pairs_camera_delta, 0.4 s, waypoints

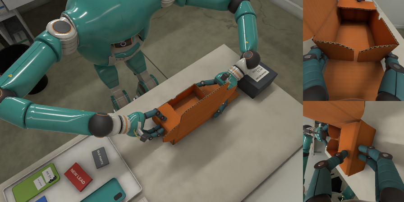R 34 84 789, 79 5 61, -32 89 34, 25, tips 0 -22 146, 12 20 147, -12 19 146. L 214 4 873, -70 69 19, -57 -70 44, 126, tips 0 82 142, 12 -73 146, -12 -68 146. Base. Camera 794, -5 -51 -86

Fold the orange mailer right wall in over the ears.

R: position x=+4 y=+1 z=+13 rotation rx=-9.1 ry=-8.7 rz=+12.7 grip=-1 thumb thumb_x=+0 thumb_y=+0 thumb_z=+0 index index_x=+0 index_y=+0 index_z=+0 middle middle_x=+0 middle_y=+0 middle_z=+0 | L: position x=-1 y=+1 z=-1 rotation rx=-0.3 ry=+0.3 rz=-0.1 grip=-5 thumb thumb_x=+0 thumb_y=-10 thumb_z=+5 index index_x=+0 index_y=+3 index_z=+1 middle middle_x=+0 middle_y=+14 middle_z=+3
